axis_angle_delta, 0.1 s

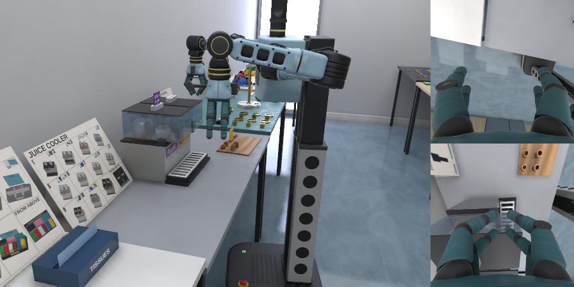R 393 -215 321, 0 1 -100, -97 23 0, 14, tips 19 -15 131, 19 15 131, -19 15 131, -19 -15 131. L 236 528 377, 0 0 -100, 0 -100 0, 112, tips 19 66 131, 19 -66 131, -19 -66 131, -19 66 131. Base. Camera 168 1524 677, 7 -94 -33, -100 -8 2

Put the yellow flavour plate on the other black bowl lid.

right position: -3.4 -5.9 -4.5; rotation: -0.43 0.62 -0.65 0.5; gripper: 1.5; index: 0.0 0.0 0.0; middle: 0.0 0.0 0.0
left position: 0.0 0.0 0.0; rotation: 0.93 -0.37 0.07 0.1
base: 0.0 0.0 0.0
